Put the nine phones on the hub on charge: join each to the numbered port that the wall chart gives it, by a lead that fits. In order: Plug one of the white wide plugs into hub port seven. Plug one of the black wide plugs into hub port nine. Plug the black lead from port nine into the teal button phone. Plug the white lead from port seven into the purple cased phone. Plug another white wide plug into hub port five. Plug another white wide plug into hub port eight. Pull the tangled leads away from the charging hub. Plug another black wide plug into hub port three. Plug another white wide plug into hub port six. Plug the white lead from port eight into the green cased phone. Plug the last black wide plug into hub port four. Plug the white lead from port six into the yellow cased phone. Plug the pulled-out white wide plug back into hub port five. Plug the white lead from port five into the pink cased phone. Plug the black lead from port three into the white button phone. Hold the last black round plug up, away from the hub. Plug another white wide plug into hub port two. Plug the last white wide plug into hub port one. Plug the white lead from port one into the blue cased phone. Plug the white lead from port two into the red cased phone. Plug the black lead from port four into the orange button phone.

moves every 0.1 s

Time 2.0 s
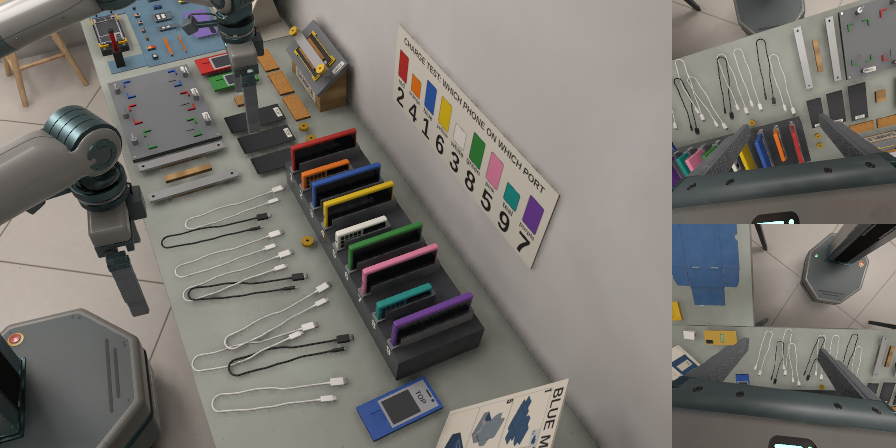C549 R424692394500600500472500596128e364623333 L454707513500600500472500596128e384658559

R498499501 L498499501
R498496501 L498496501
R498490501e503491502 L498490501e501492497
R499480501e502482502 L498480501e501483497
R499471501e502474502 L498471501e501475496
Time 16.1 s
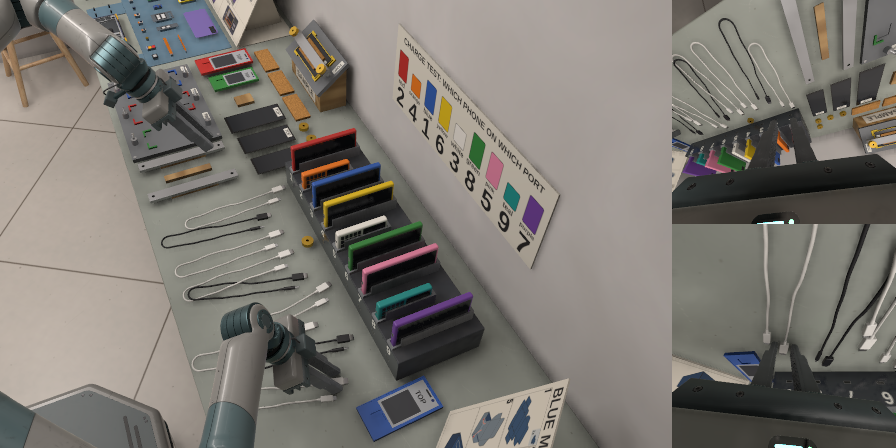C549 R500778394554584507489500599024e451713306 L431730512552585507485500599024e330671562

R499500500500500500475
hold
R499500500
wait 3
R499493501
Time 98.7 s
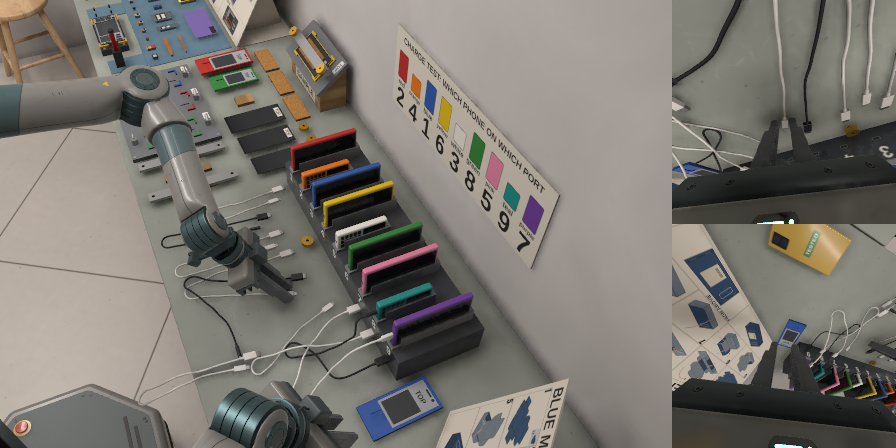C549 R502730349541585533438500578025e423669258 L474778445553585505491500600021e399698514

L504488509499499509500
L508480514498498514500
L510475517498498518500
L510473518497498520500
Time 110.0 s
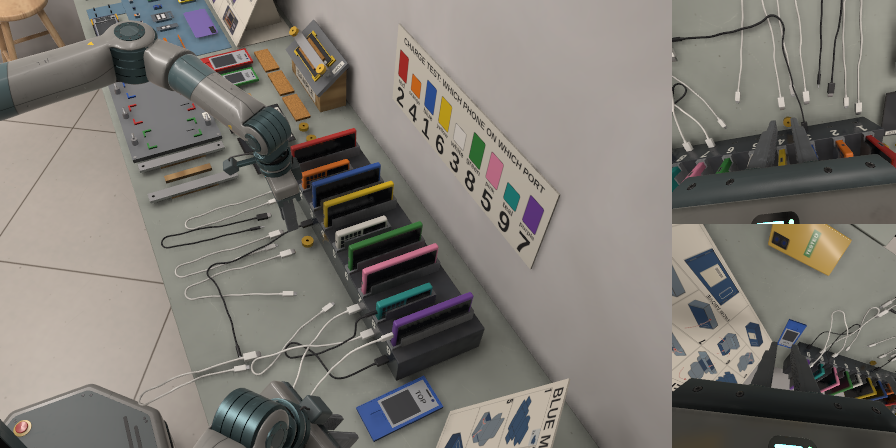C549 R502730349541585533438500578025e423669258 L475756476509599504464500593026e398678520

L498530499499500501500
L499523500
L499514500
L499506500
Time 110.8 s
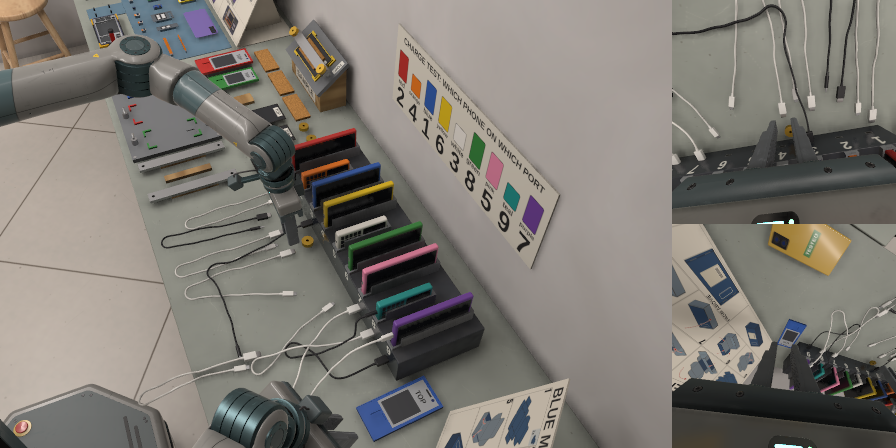C549 R502730349541585533438500578025e423669258 L475766475509600503464500593026e399683519

L495506499506500486500
L493509499508500481500
L492511498508500479500
L492514497508500478500
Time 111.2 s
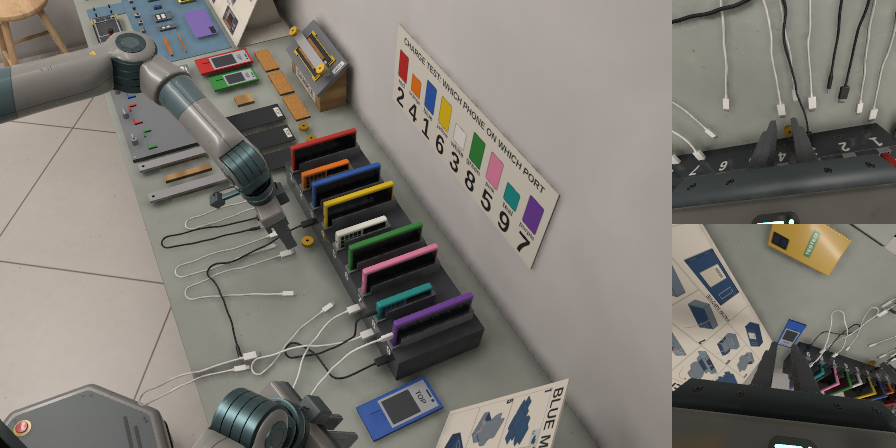C549 R502730349541585533438500578025e423669258 L474769475529595512463499593026e395684524

L492517496508501478500
L493519496507501481500
L495519497505500485500
L496517499503500491500
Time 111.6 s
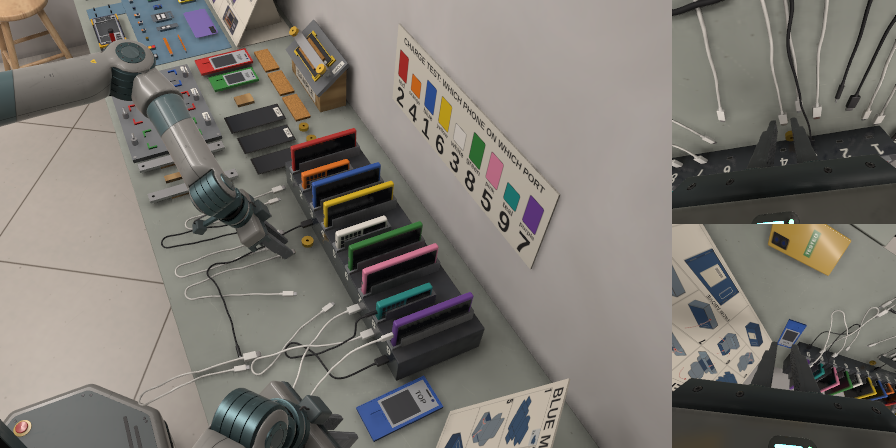C549 R502730349541585533438500578025e423669258 L472776474548586519464500593026e391691526

L497513499502500495500
L498508500
hold
hold
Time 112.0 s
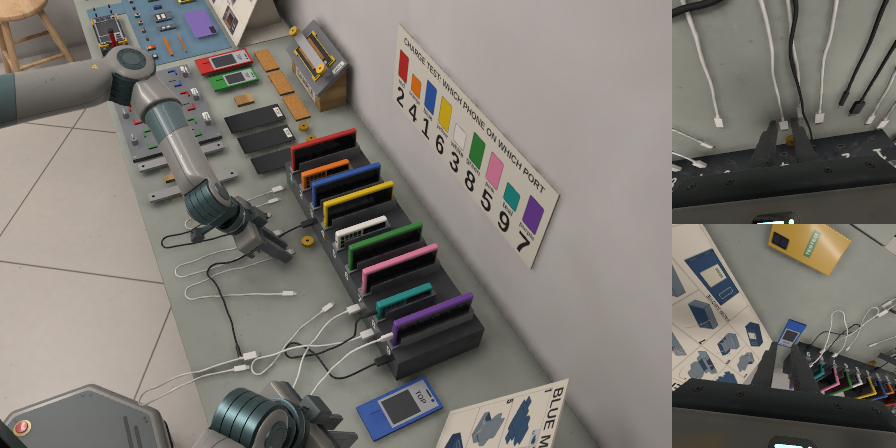C549 R502730349541585533438500578025e423669258 L472778473550584520464500593026e391694526

hold
L499501501500500500474
hold
hold
hold
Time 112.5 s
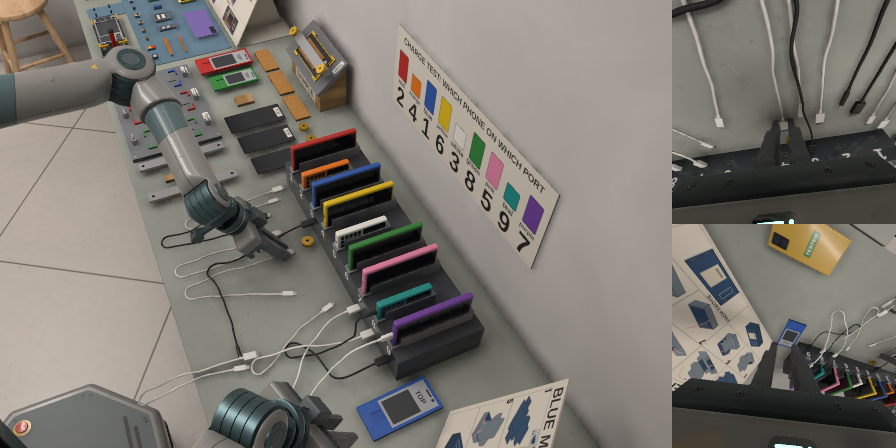C549 R502730349541585533438500578025e423669258 L472778473551584520464500593015e391695526

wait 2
L499493501
L499485500
L501472497
L502462492
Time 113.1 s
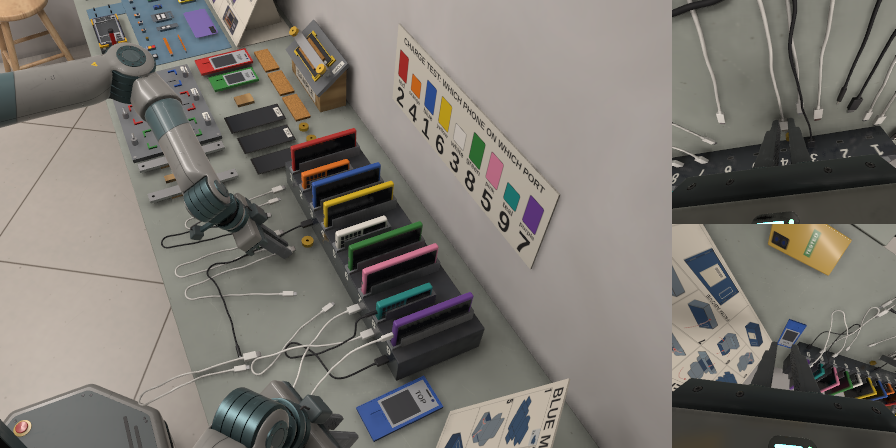C549 R502730349541585533438500578025e423669258 L472775473550584520464500593015e391692526

L506456483500499500500
L510456473
L516464462
L520475453500498500500
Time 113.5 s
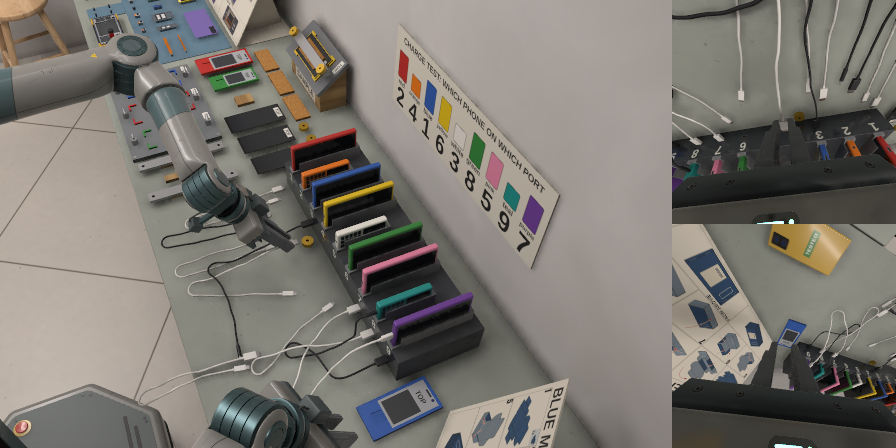C549 R502730349541585533438500578025e423669258 L475761466550584520463500593015e397685522

L523487448
L524497446500498500500
L525509450
L524520456499499500500
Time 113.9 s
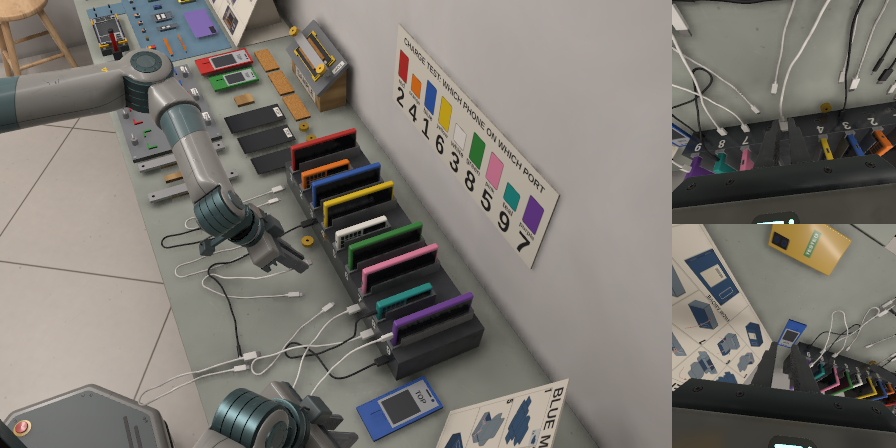C549 R502730349541585533438500578025e423669258 L483759448549584522461499592015e407685505

L522530473
L520534490
L520529504
L521521510
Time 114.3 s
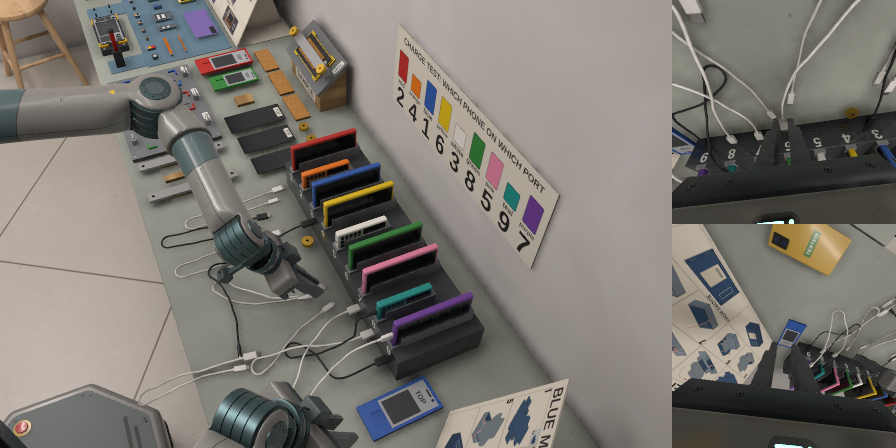C549 R502730349541585533438500578025e423669258 L491769442549585521460500592015e411691496

L519511509
L515505508500500499500
L509501505
hold
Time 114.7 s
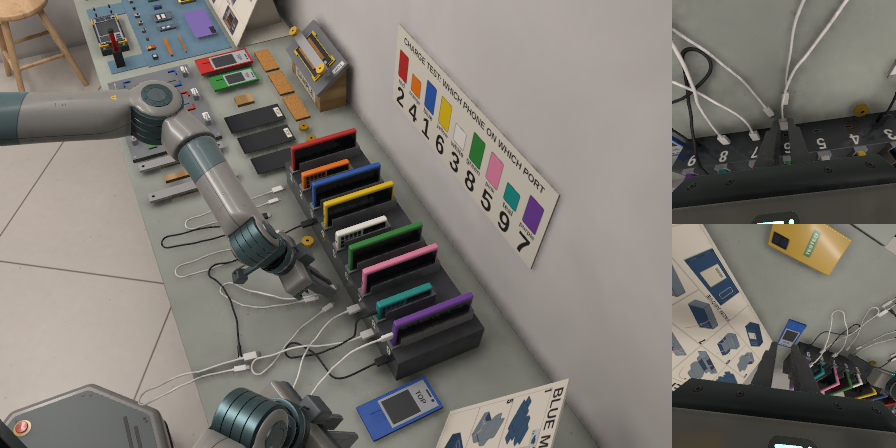C549 R502730349541585533438500578025e423669258 L497773444549585521460500592015e411693494

hold
hold
hold
hold
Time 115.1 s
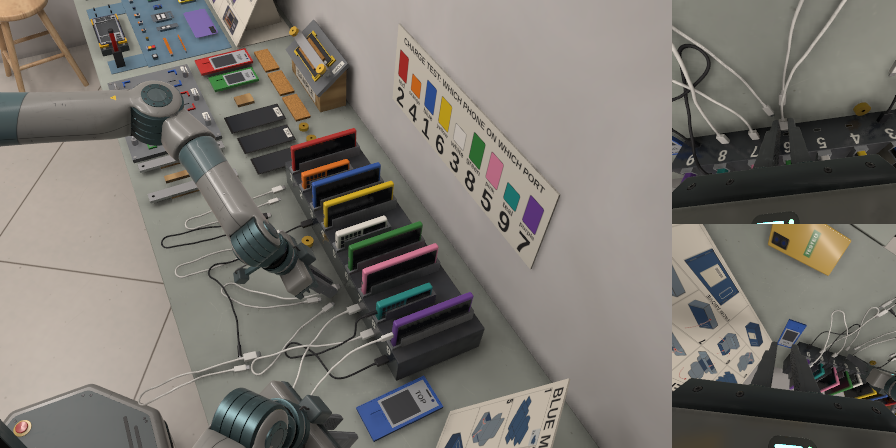C549 R502730349541585533438500578025e423669258 L497773445549584521460500592015e411693494

L502499502
L504500503
L506500504
L505499503
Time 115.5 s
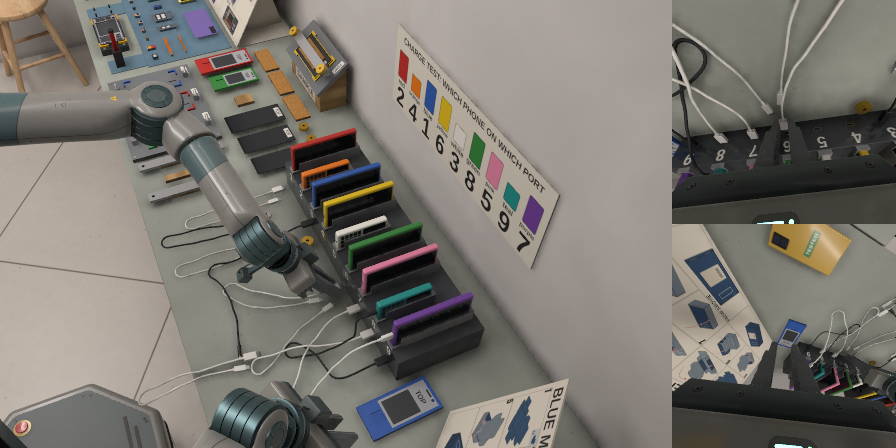C549 R502730349541585533438500578025e423669258 L499773445549584521460500592015e411693493

L505499503
L504498502
L504498503
L504498503
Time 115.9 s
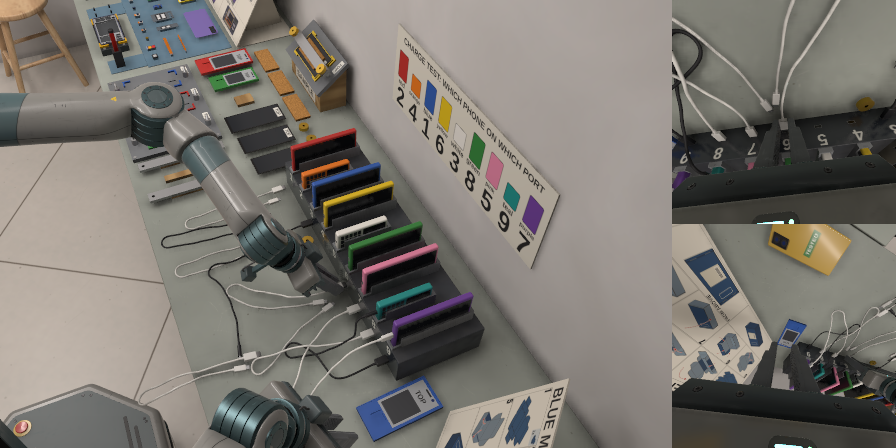C549 R502730349541585533438500578025e423669258 L500773446549584521460500592015e411693493

L505499503
L507499504
L508499505
L510499505
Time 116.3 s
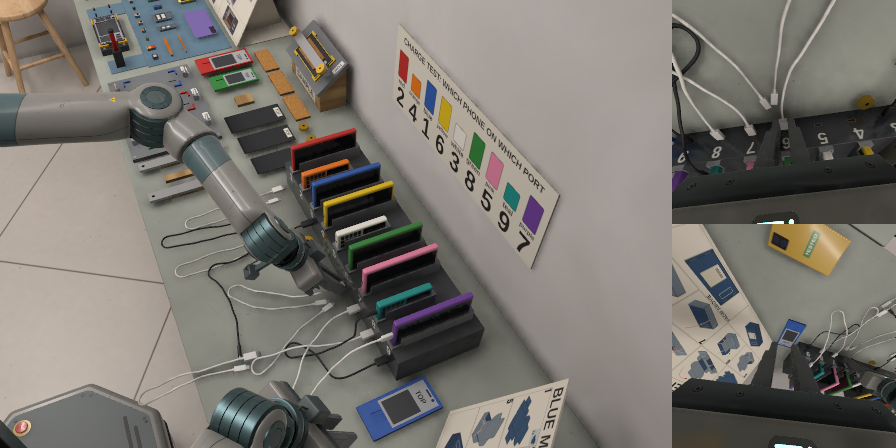C549 R502730349541585533438500578025e423669258 L501773447548585521460500592015e412693492

L509499505
hold
L502499502
L499499501
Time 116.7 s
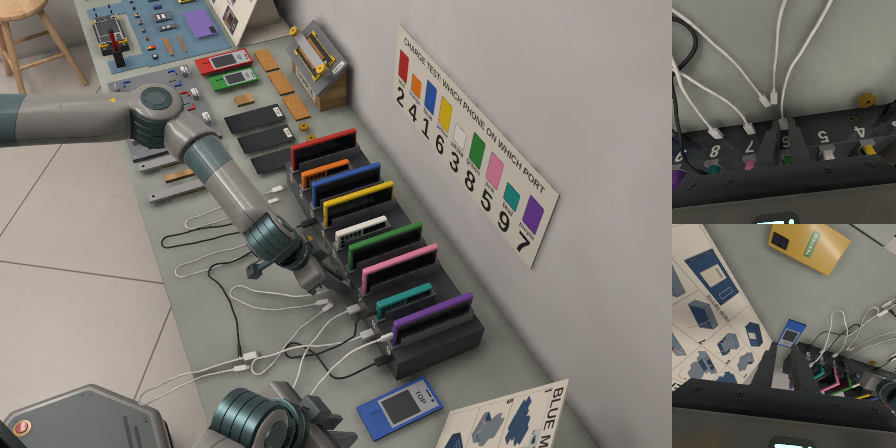C549 R502730349541585533438500578025e423669259 L503773447548585521460500592015e412693491

L497499500
hold
hold
L497499500
hold
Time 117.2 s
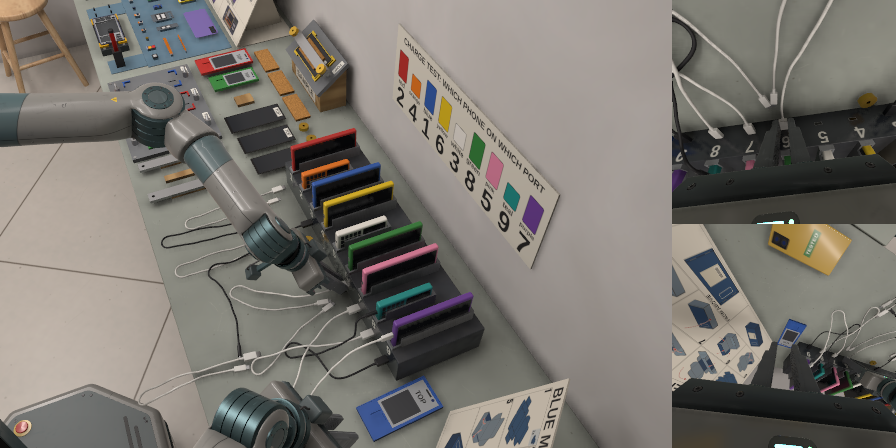C549 R502730349541585533438500578025e423669258 L502773447550584521460500592015e412693492

hold
L498499500
L499499500500500500511
hold
hold
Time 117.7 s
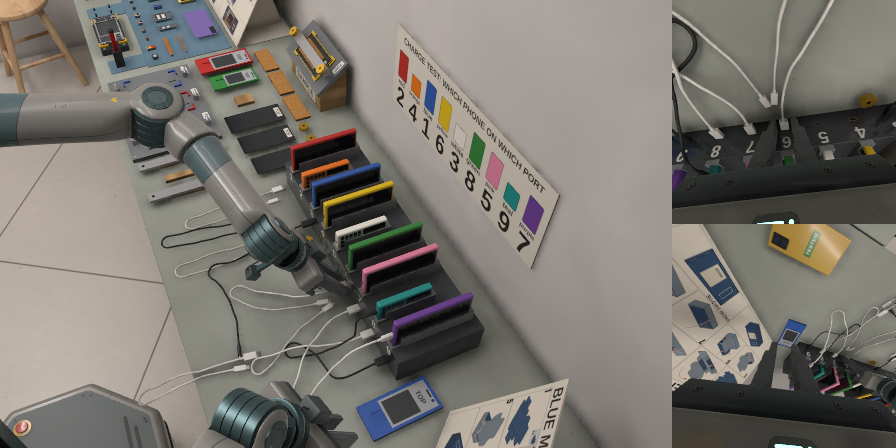C549 R502730349541585533438500578025e423669258 L502773447550584521460500592026e412693492

hold
L498497501
L494490499
L488481496
L482471493
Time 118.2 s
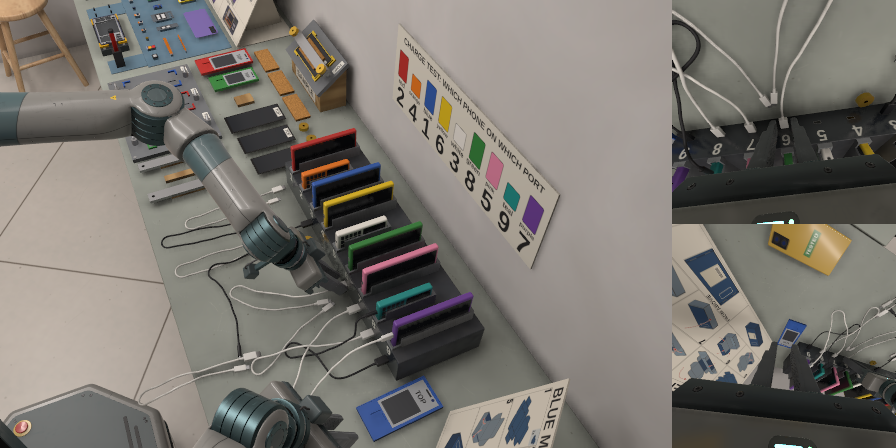C549 R502730349541585533438500578025e423669258 L501770447550584521460500592026e412691493

L477463490500500500487
L472453489
L468448488500500501500
L464448485500502501500
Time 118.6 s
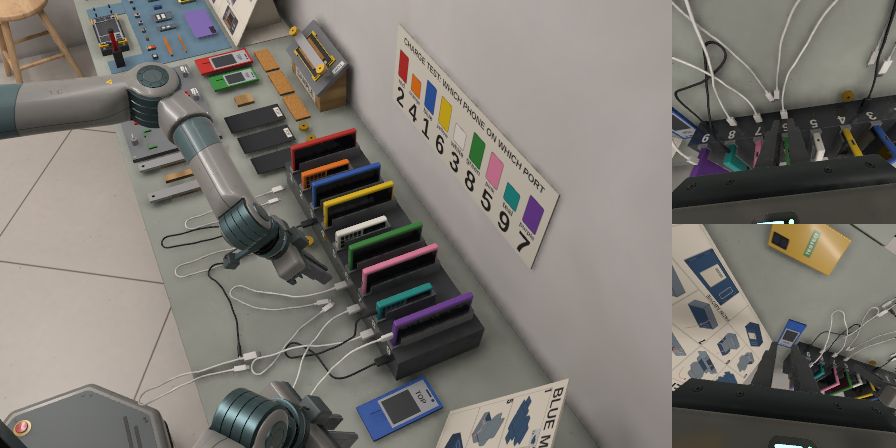C549 R502730349541585533438500578025e423669258 L493757443550584521460500592013e411683497

L461457484500506502500
L467488487499511504500
L476522491499516506500
L486548494498517506500
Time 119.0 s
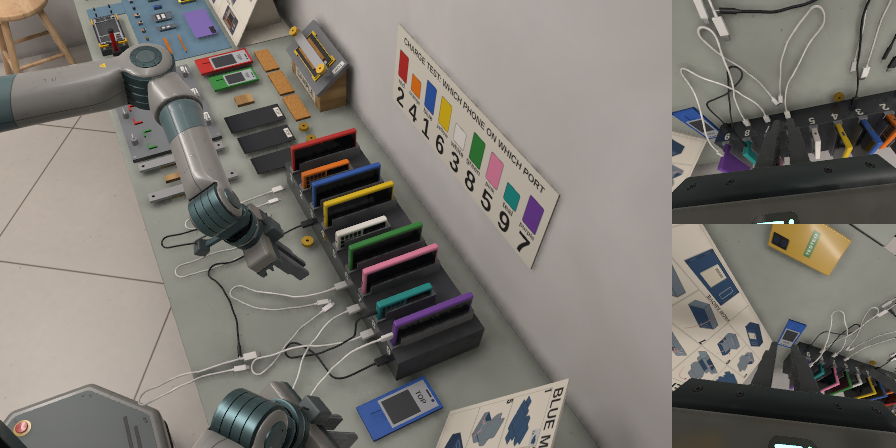C549 R502730349541585533438500578025e423669258 L483750438549586516470500595013e410678502

L492557497499516505500
L495554498499511503500
L496547499499507502500
L497539499
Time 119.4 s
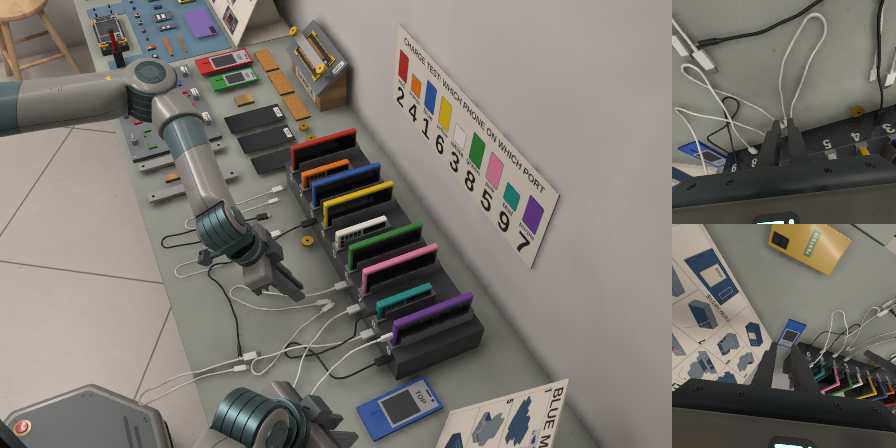C549 R502730349541585533438500578025e423669258 L481768437547588508484500599013e408688503

L498531500e497524496
L498524500
L499516501
L499509501
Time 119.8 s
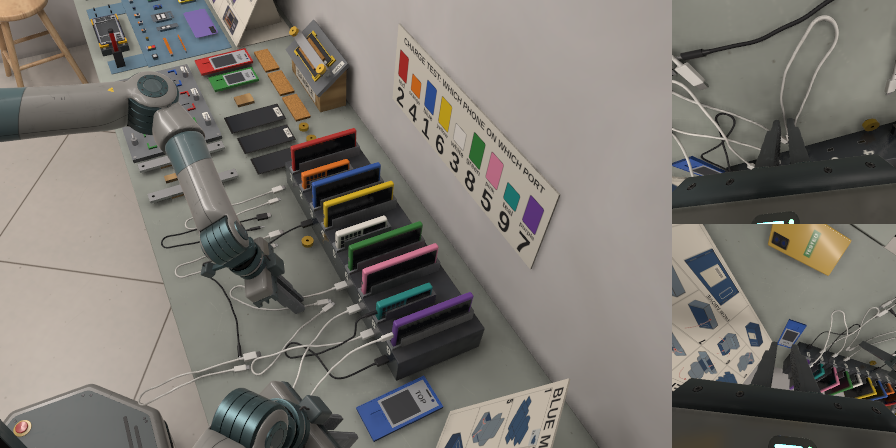C549 R502730349541585533438500578025e423669258 L481778437546588507486500599013e407694503

hold
hold
hold
L499500500500500500487
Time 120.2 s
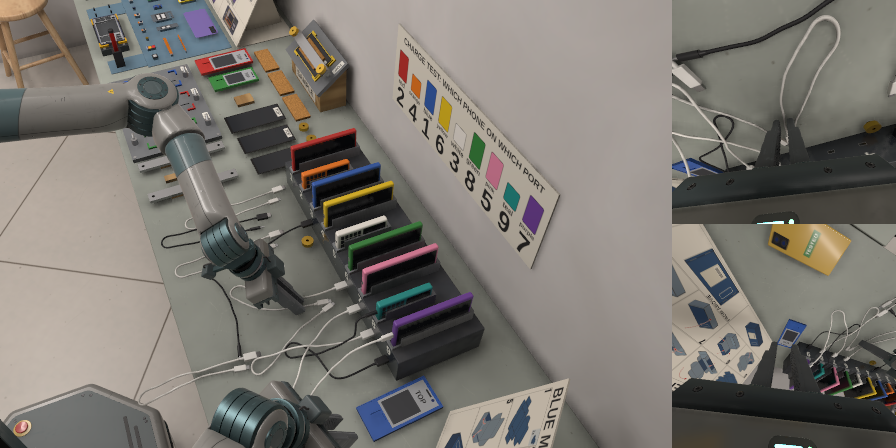C549 R502730349541585533438500578025e423669258 L481778437546588507486500599013e407695503

hold
hold
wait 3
L493499498500498500500
L486497495500497500500
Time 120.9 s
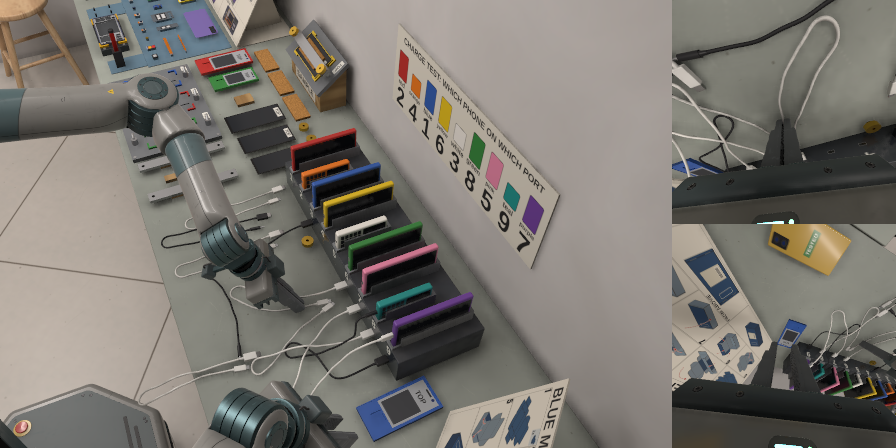C549 R502730349541585533438500578025e423669258 L481778437547588507485500599002e407695502

L477497491500495500500
L471496488500494500500
L470497488500493500500
L472499489500493500500
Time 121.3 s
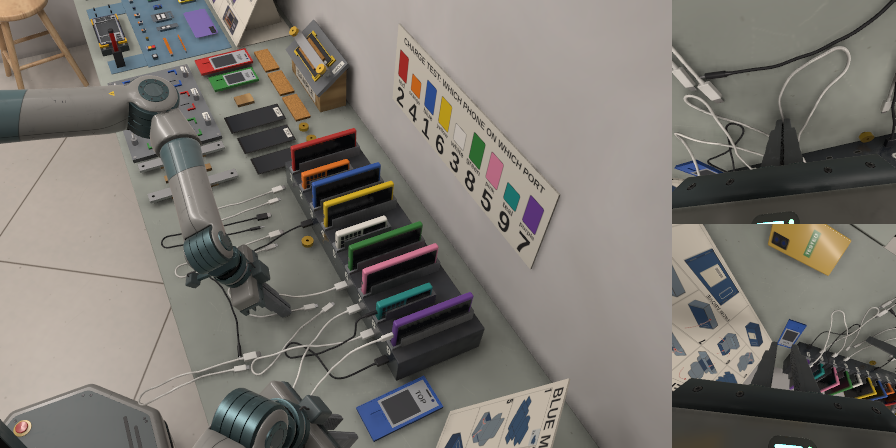C549 R502730349541585533438500578025e423669258 L472778434546588510479500598002e407696502

L478500491
L484501493500496500512
L490501497
hold
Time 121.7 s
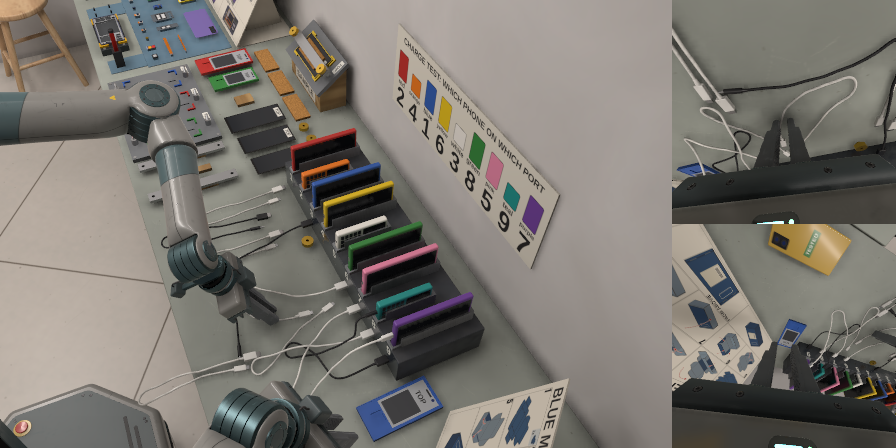C549 R502730349541585533438500578025e423669258 L467778431545588512474500597014e407698500

hold
L499498501
L501490501500499501500
L505482502500497502507
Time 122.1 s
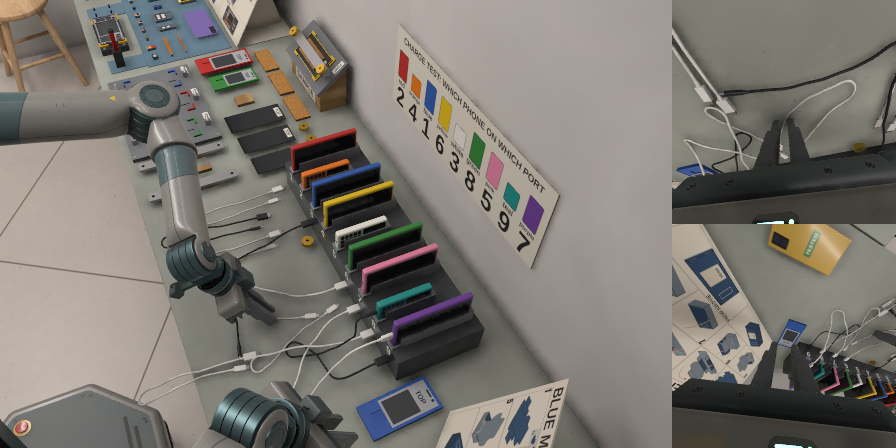C549 R502730349541585533438500578025e423669258 L466778431545588512473500596014e407698500

L515475503499493503500
L525472505498489505500
L534474508497485507500
L540478509496482509500
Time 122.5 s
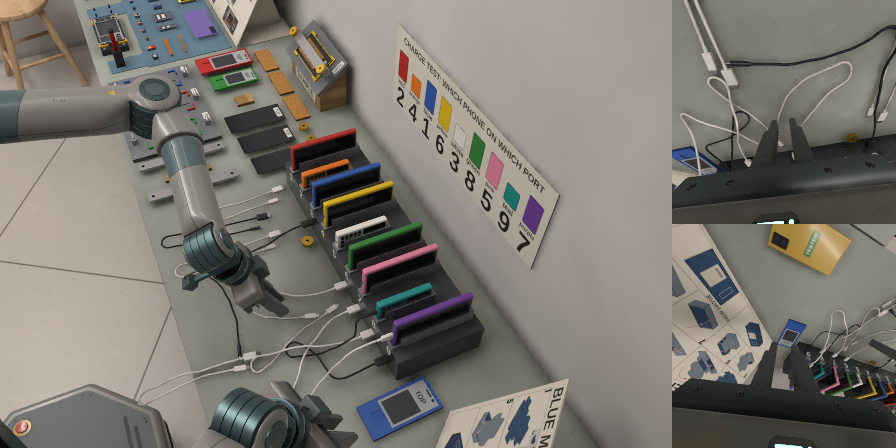C549 R502730349541585533438500578025e423669258 L474770432539591516463500593021e410692497

L542483510495481509500
L540487509495482508500
L535490508495484506500
L530493507496486505500
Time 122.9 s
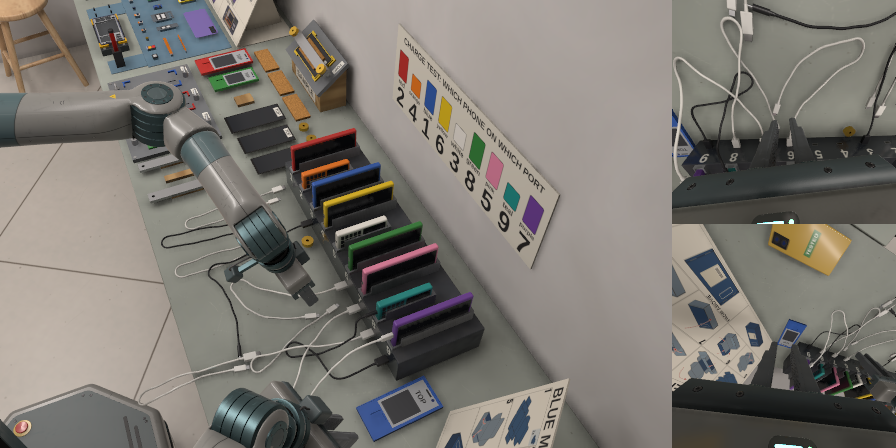C549 R502730349541585533438500578025e423669258 L487765435526595517445500583021e414689487

L523495506497489504500
L517496504498492502500
L510497503499495501500
hold
